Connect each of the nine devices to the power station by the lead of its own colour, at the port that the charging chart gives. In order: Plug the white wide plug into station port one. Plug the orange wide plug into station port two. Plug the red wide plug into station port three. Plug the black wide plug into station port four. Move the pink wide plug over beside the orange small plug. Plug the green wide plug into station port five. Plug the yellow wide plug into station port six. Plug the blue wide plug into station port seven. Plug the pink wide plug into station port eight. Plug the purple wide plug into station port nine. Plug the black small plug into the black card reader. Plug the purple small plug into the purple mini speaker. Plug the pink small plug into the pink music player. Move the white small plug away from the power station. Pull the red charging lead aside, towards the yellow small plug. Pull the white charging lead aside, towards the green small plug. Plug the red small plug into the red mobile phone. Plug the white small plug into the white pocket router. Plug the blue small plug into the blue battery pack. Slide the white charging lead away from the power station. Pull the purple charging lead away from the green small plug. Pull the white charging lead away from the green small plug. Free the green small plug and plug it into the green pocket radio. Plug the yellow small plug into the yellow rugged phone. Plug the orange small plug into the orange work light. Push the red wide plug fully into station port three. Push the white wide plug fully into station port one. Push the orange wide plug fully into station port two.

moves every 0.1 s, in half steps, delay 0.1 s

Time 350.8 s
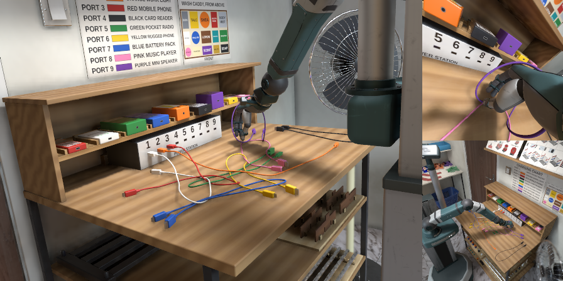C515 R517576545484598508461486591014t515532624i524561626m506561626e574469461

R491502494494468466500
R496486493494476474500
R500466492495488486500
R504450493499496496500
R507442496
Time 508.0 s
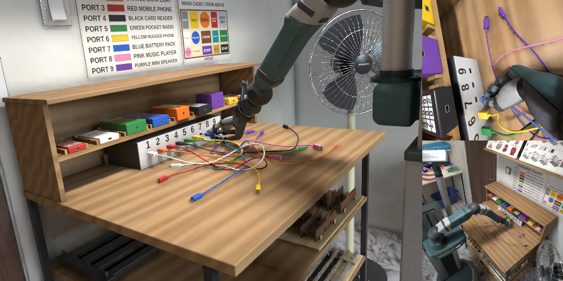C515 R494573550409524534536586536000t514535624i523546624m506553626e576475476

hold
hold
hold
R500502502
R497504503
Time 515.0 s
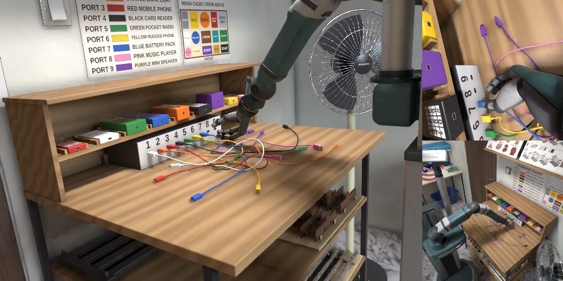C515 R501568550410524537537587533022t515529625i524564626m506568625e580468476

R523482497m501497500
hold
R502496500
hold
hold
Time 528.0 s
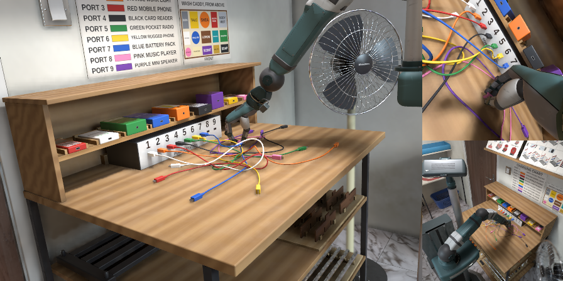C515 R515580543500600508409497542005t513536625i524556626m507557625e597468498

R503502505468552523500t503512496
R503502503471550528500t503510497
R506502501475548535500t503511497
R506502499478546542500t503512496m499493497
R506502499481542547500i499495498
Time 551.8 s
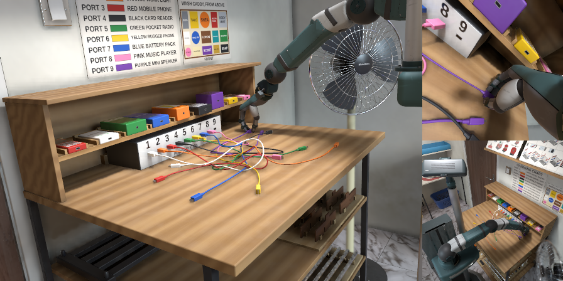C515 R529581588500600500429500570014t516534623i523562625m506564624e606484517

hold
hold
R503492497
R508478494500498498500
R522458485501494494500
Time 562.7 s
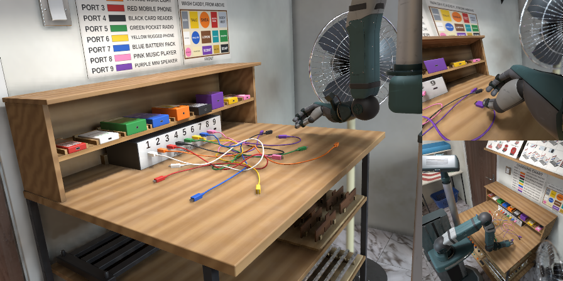C515 R568571555420553528517474595016t515531624i524562625m506563625e610466508

R510502509
hold
hold
R502500500
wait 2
R486506505494500501500
R470512514487500503500
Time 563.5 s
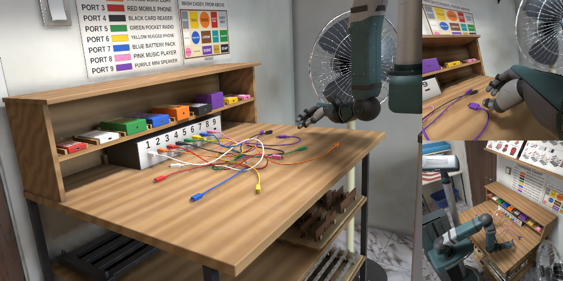C515 R569572556420553529518475595016t515531624i524562625m506563625e611466509

R452520522481500504500
R443524524476500505500
R452524520481500504500
R471522512487500501500
R488518506
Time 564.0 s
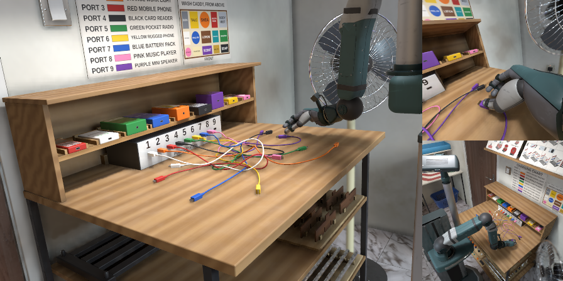C515 R557578560418554520518491598016t515531624i524562625m506563625e607469507

R498512501
R500506500
R499504498
R497504493t497499500
R498502491502498499500
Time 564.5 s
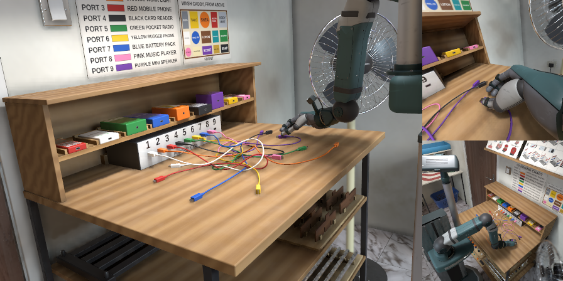C515 R556580560418554519518493598015t518533624i524562625m506563625e606470507

R498502489509496498500t496498500
R498502489513494499500t496498501
R498502491511496498500t496498501
R497502493509496498500t498498500i500495500m500496500
R499502494507496496500t499500500
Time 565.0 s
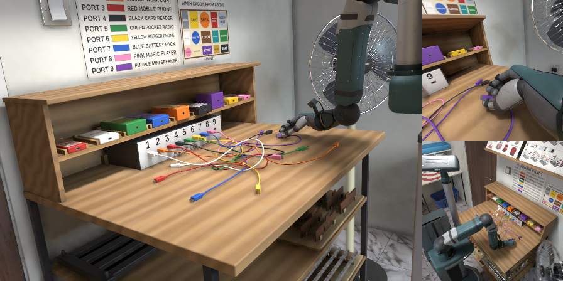C515 R555580558418554520514486598017t515530625i524562625m506563625e605472507

R499500494508496494500t501500500i500495500m500501500
R499498494508496492500i500494500m500501500
R499498494508494492500t501503500i500499500m500499500
R499498494508496492500t501508498i499497499m500495499
R499500494506496491500
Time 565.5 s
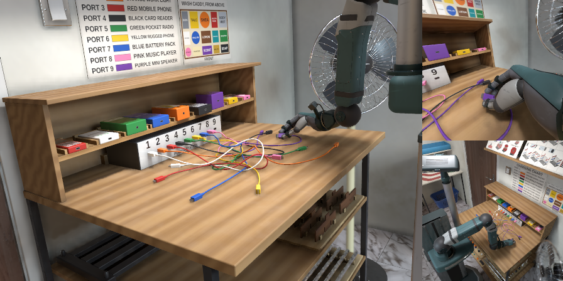C515 R555580557421558520509478597013t515531625i524557626m506561625e605471507

R499500496t500507498i499496499m500496499
R500496498t500505499i499496499m500497499
R500474498t500505499i499495498m500496499
R500452498t500506498m500496498
R500460500t500507498i500497499m500495498
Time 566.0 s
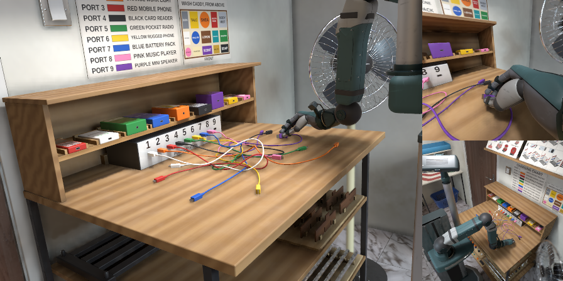C515 R555577556422560520507476597003t516537623i523553624m506557625e606466505

Rt500508498m499495498
R498498500t500509497i500497499m499494498
hold
Rt500509497i499497499m500493497
R500500500
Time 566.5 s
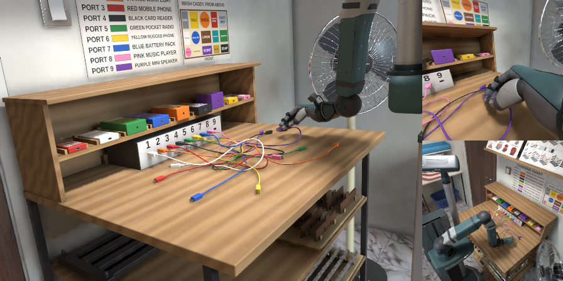C515 R555573556422560520507476597001t516539623i524551624m506557625e606464505

R493500503495502503500
R483500504488504509500
R466498506475508519500
R448498510463512528500
R440496513455516533500t499510497m499492497
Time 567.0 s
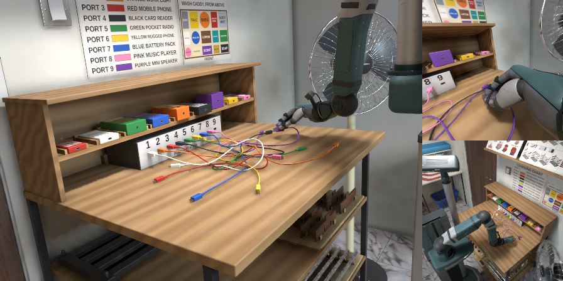C515 R550573557417554516512490599001t516538623i523551624m506557625e604465503

R434496511451518534500t500512496m499491496
R434496511451518532500t500513495i499497499
R432496509451520532500t500514494m500490495
R432496509450522529500i499496499
R431496506450524529500t500514495
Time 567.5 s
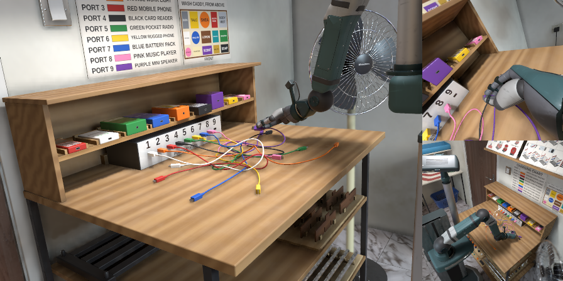C515 R531571559406533511524537590000t516539623i523551624m506557625e599466499

R431496506450524527500m499489495
R431496506451526525500
R434498509459524519500
R441504513470518514500
R453510516482510508500
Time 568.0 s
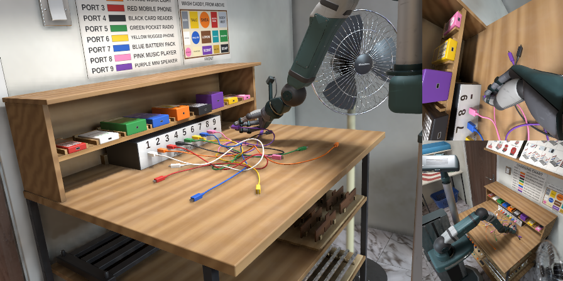C515 R513570562404518521528575560000t516539623i523550624m507556625e594471496

R467510517
R485506513t499511496i500498499m499490495
R496502507500500500500t499509497i501500500m499492496
hold
hold
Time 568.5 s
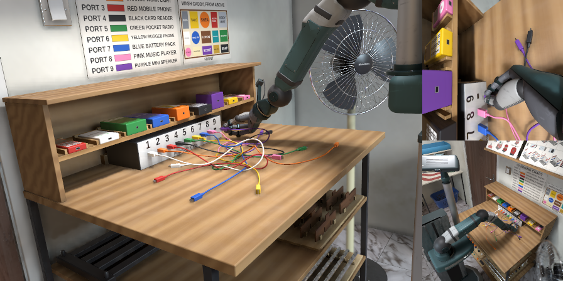C515 R507572565404517523528579555000t516539624i524551625m506556625e592475496

hold
hold
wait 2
R489500510504498499500
R481500520508496500500
R486500517
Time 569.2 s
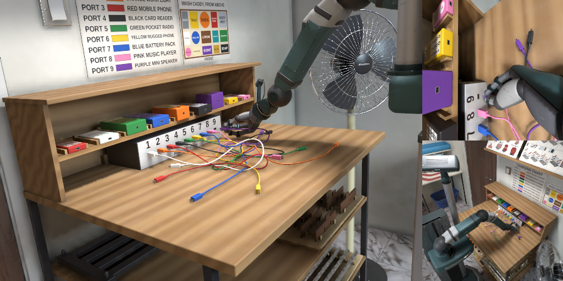C515 R506572566404517522527578557000t516538624i524551625m506556625e592477497

R495500505504498501500
R500498500
hold
hold
R500500502
R498502501
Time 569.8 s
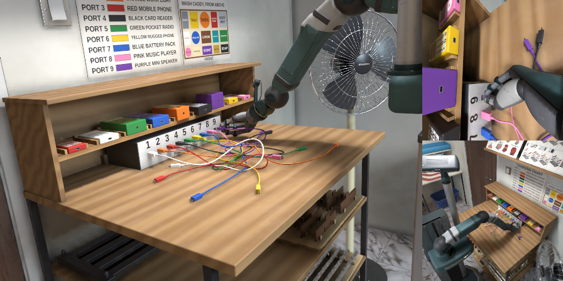C515 R504572567404516522526576559000t516538624i524551625m506556625e592479497

R495504503
R495504503
R495500503
R495498503
R495498503
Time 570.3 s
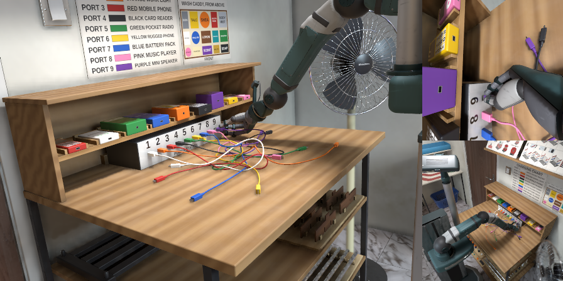C515 R503573568404516522526576559000t516538624i524551625m506556625e591480497

Rt498510497m500491496
Rt498512496m500490495
Rt499514494i499498499m499489494
Rt499518493i498493497m499488494
R496500501495504505500t500520491i497492496m499487493
